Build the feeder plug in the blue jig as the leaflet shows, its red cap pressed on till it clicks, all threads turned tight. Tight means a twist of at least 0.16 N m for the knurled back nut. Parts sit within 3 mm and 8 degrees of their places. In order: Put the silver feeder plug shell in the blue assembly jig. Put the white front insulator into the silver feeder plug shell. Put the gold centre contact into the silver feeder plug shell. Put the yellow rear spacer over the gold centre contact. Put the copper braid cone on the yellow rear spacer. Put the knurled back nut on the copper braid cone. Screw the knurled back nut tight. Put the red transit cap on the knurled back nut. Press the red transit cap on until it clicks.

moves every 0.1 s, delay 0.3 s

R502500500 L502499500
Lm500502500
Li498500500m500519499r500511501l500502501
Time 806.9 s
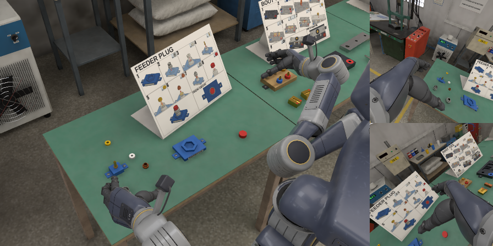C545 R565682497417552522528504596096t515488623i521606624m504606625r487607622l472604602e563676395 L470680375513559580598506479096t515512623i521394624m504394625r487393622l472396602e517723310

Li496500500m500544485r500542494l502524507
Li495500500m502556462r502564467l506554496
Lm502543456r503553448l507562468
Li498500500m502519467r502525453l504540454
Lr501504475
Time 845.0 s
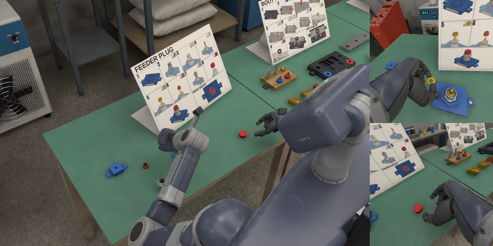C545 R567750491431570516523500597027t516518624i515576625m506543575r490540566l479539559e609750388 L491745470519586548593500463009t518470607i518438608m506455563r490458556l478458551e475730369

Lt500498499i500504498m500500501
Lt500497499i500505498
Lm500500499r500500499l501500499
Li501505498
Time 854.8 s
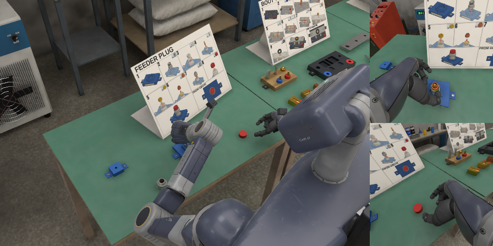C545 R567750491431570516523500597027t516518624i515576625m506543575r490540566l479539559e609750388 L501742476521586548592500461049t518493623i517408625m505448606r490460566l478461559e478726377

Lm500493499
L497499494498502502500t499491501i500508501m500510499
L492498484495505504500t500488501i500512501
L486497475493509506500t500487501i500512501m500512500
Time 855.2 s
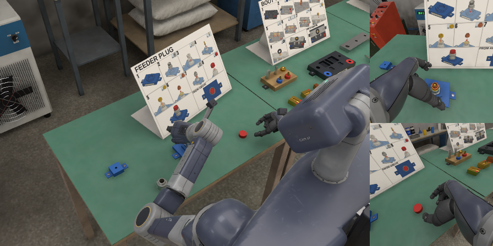C545 R567750491431570516523500597027t516518624i515576625m506543575r490540566l479539559e609750388 L500742476521586548592500461096t516512623i524394624m506396626r490460566l478461559e478726377

L483498469491511507500t500488500i500511500m500513500e482499480
L482499466490512508500t500488500i500511500m500512500e481497479
L482500465489513509500t500487500i500511500m500512500e483498477
L482502465489513509500t500495500i500510500m500505500e485498477
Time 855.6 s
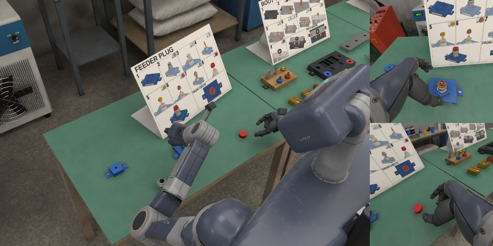C545 R567750491431570516523500597027t516518624i515576625m506543575r490540566l479539559e609750388 L497741469519589540589502454080t515501624i524406626m506406625r490460566l478461559e475727373

L482504466489513508500t500496500i500504500m500505500e485497476
L482505466489512508500t500501500i500500499m500501500
L482506466489512509500t500495500i500501500m500503500
L484506469490511508500t500498500m500501500
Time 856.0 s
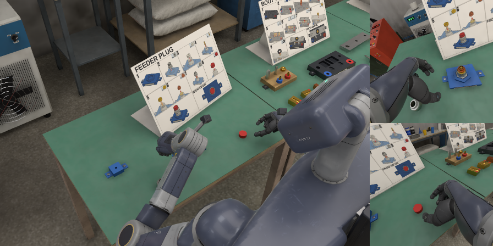C545 R567750491431570516523500597027t516518624i515576625m506543575r490540566l479539559e609750388 L489742454513597523578504437054t515487624i524419626m506419625r490460566l478461559e467726363

L487506475492509506500t500496500i500503500m500502500
L492504483495506504500t500492499i500506499m500505499r500500498l501500498
L497501492497503501500t499500500i500501500m500499500r500500501l501500500e495496495
Lt500502500i500499500m500499500r500500501
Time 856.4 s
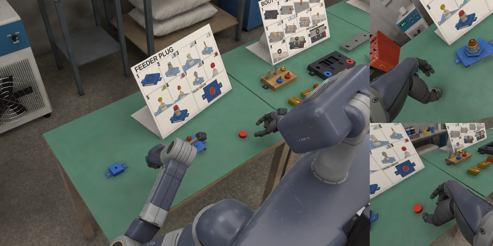C545 R567750491431570516523500597027t516518624i515576625m506543575r490540566l479539559e609750388 L481745439503600505565502424049t515485625i524421625m506422625r490460566l478461559e462725351

Ll500500501
hold
hold
L501512500
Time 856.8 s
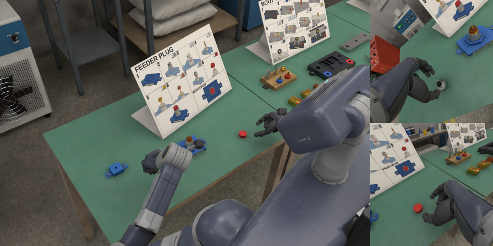C545 R567750491431570516523500597027t516518624i515576625m506543575r490540566l479539559e609751388 L478746434500600500560500420045t515483624i524423625m506423625r490460566l479461559e461724348

L501524500
L501527499
L501524499501500501500t500495500i500504500m500504500
L501515499t500487500i500512500m500511500e503504494
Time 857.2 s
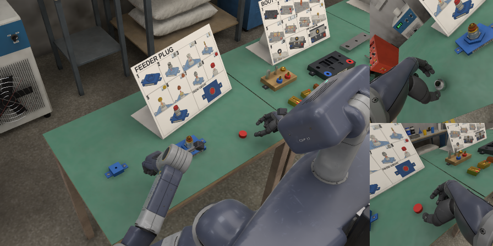C545 R567750491431570516523500597027t516518624i515576625m506543575r490540566l479539559e609751388 L478750434500600500560500420048t515485624i524422625m506422625r490460566l479461559e461725347

L500506499m500511500e500499498
Lt500496500i500501500m500501500
Lt501488497i499503499m500504498r500500498l500500498
L501501499t502476492i498509497m499509496r500500497l501500497
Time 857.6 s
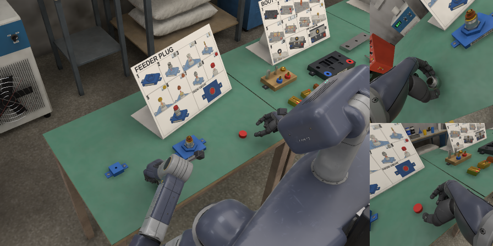C545 R567750491431571516523500597027t516518624i515576625m506543575r490540566l479539559e609751388 L479758434500600500560501420034t515478625i524429625m506428625r490460566l479461559e465729343

Lt503470489i498514496m499513495
L500499500t502473490m500513495r500500497l501499497
L500494500t502472490i499516496m500516495r500500497
L501488500l501500498
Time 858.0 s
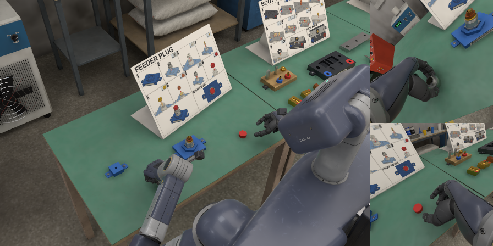C545 R567750491431570516523500597027t516518624i515576625m506543575r490540566l479539559e609750388 L479758434500600500560501420031t516475624i523429625m506429625r490460564l479461557e465729343

L504481506r500500497l500500498
L507476514500500500500l500500498
L512477527
L517479538t502471490r500499497l500499498e499480548
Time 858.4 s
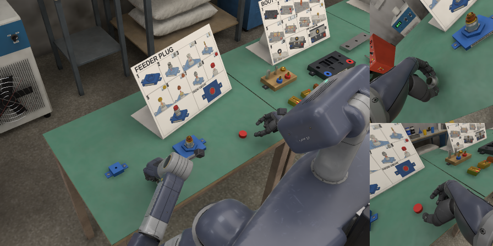C545 R566750491431571516523500597027t516518624i515576625m506543575r490540566l479539559e609750388 L479755435500600500560501420030t516475624i524430625m506429625r490460561l479460555e464729344

L520481543e503477551
L520482543e508478548
L519484542e513480543
L517486539r500499499l500499499e515481538
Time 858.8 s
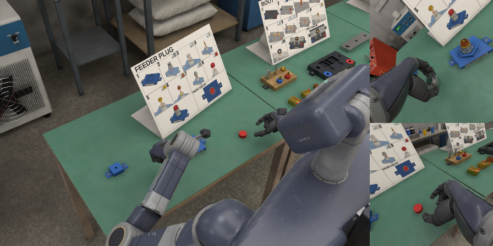C545 R566750491431571516523500597027t516518624i515576625m506543575r490540566l479539559e609750388 L484746448500600500560500420030t515475624i524431625m506429625r490459558l479460552e463722360

L514489530e513485529
L510493521e510490519
L505496510r499499499
L501498502
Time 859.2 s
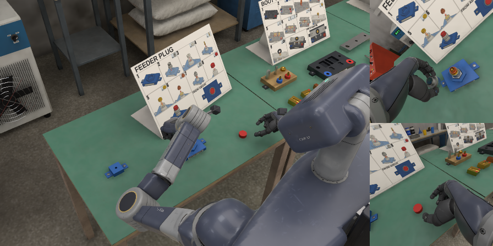C545 R567750491431571516523500597027t516518624i515576625m506543575r490540566l479539559e609750388 L492740467500600499560500420030t515475624i524431625m506429625r490458557l478459551e468713380

hold
hold
hold
hold
